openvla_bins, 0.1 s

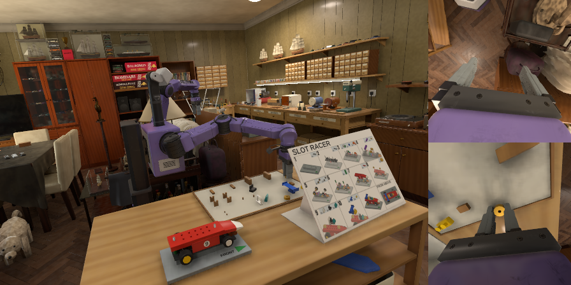R 364 159 1151, 8 97 24, -18 -23 96, 23. L -136 -233 1830, 9 97 24, -39 -19 90, 94. Base. Camera 492, -9 -97 -24

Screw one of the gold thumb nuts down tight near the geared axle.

128 127 128 128 128 128 52 128 128 128 128 128 128 255 128 128 128
